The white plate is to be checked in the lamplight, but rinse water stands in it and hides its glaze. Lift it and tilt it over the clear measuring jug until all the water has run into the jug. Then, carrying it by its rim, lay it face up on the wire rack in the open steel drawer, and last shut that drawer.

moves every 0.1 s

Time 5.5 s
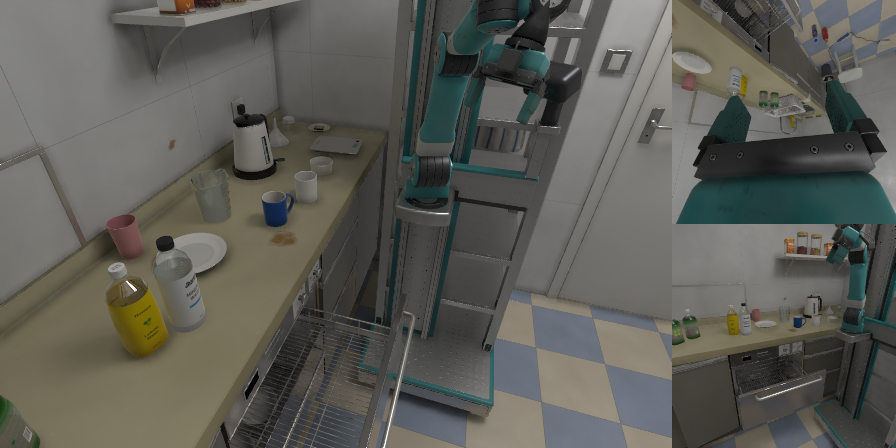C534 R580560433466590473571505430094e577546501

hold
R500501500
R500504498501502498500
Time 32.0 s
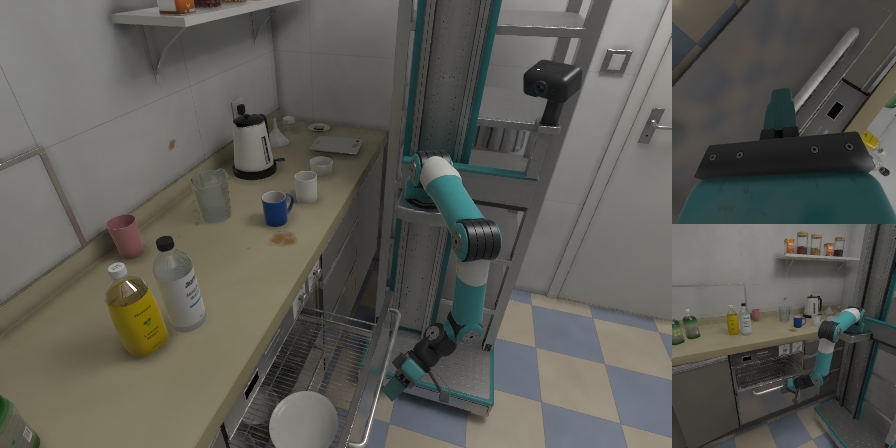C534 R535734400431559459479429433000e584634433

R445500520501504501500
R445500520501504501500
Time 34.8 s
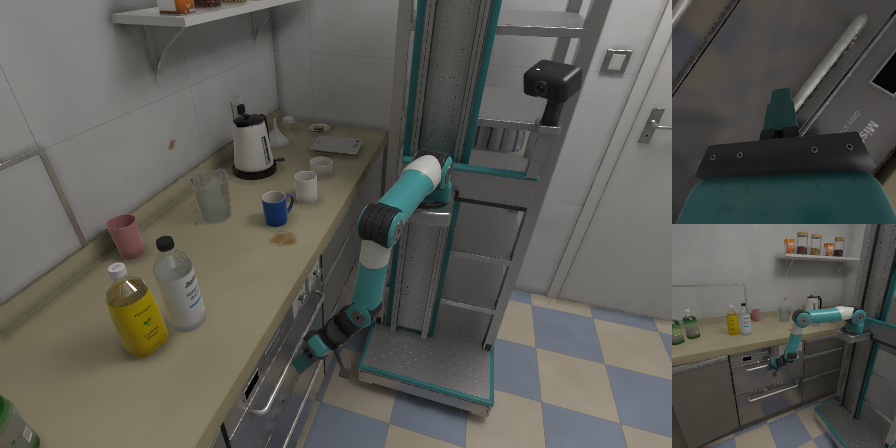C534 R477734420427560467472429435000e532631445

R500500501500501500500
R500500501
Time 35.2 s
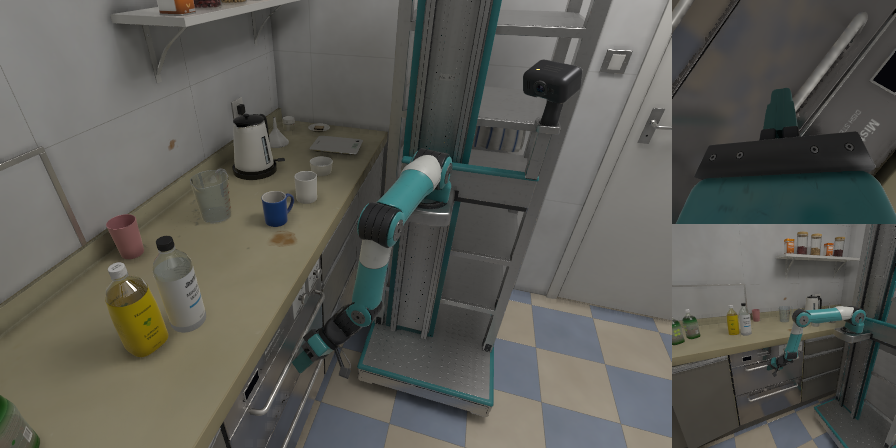C534 R477734420427560467471429436000e532631445

R498501501
R499501500
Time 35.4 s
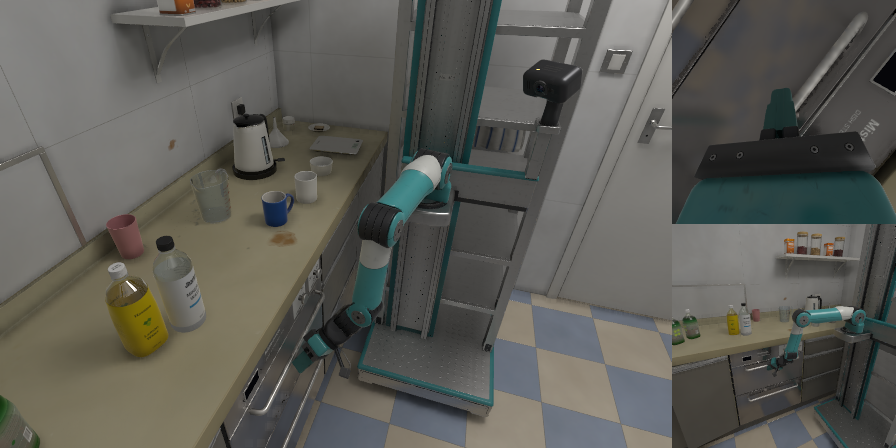C534 R477734420427560467472429435000e532631445

R501501500501501501500
R504501499
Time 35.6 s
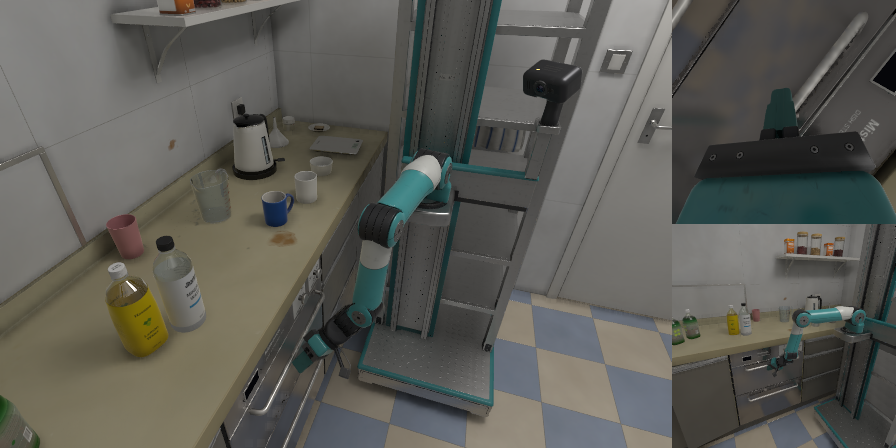C534 R477734420426559468472429435000e532632445

R511499497500501500510
R520495493
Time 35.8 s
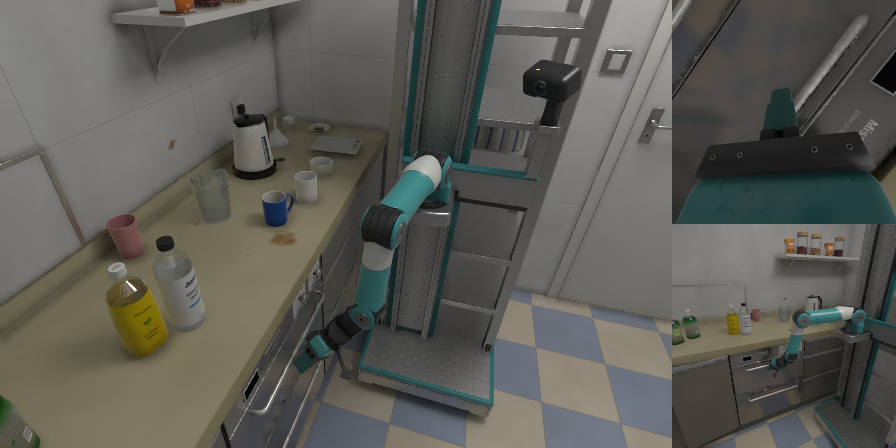C534 R479734420426559468471429435000e534632444

R530490489500500500540
R538486486500500500540
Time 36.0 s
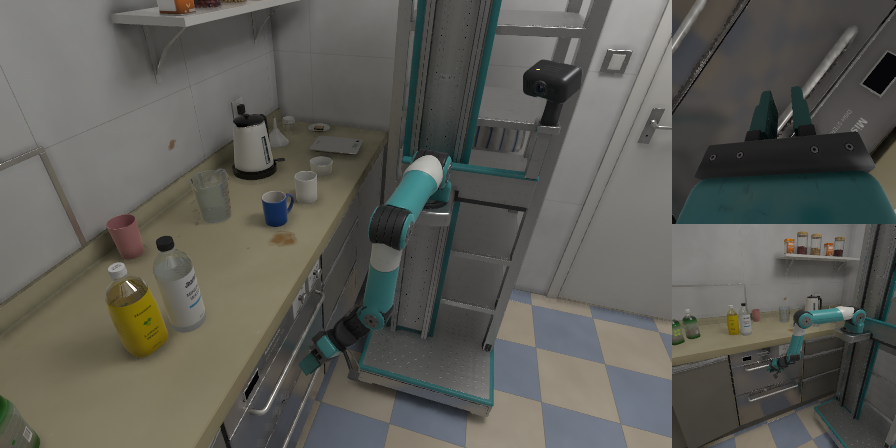C534 R485732418426559468471429435031e539630441

R541483485500500500540
R537484487500500500540
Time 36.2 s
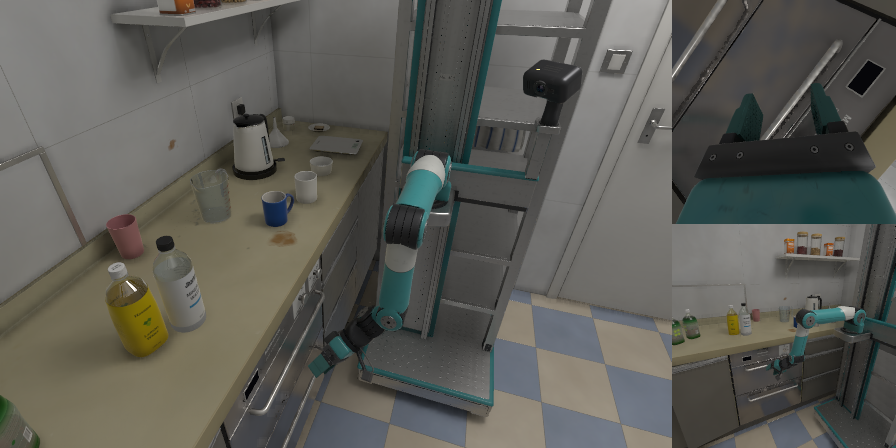C534 R494729414426559468471429435070e547627438

R529486490500500500523
R521490493
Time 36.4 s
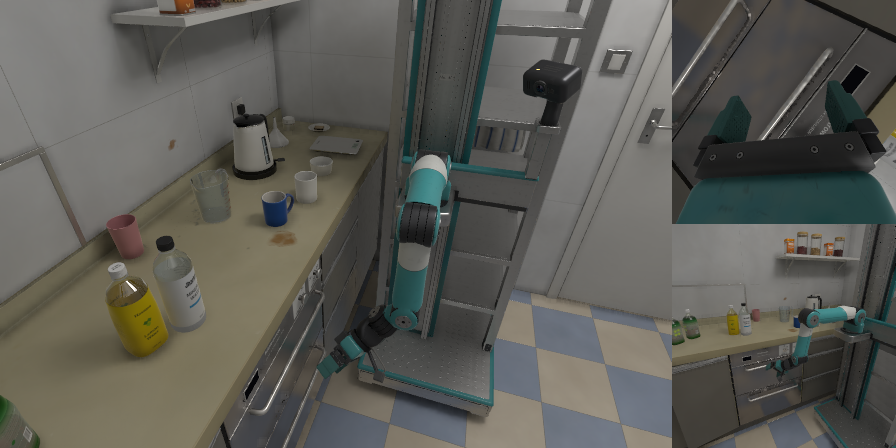C534 R500726412426559468471429435093e553625436

R511495496
R505499498
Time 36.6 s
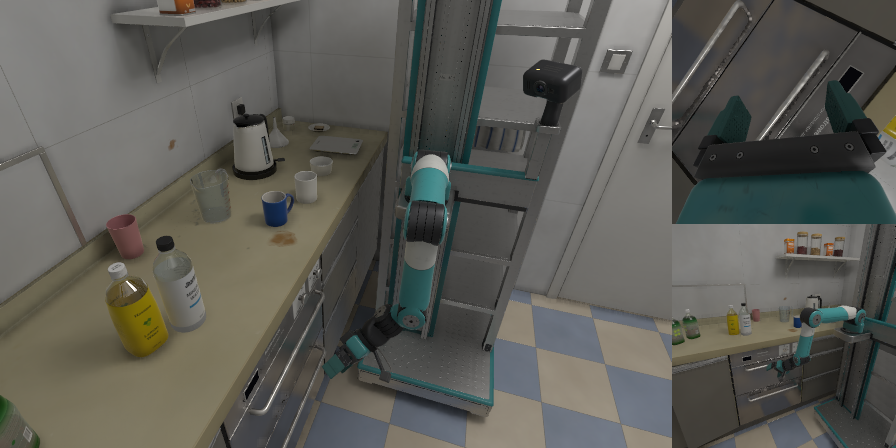C534 R503724411426559468471429435093e556623436

hold
R500500500
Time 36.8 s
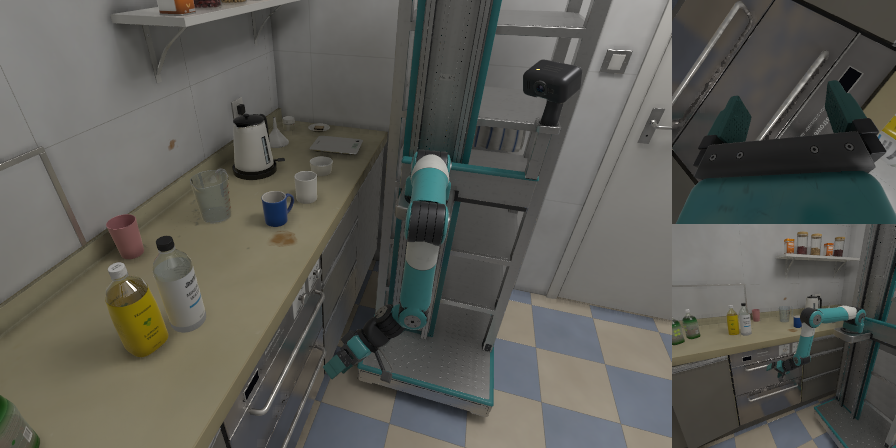C534 R503724411426559468471429435093e556623436

hold
hold
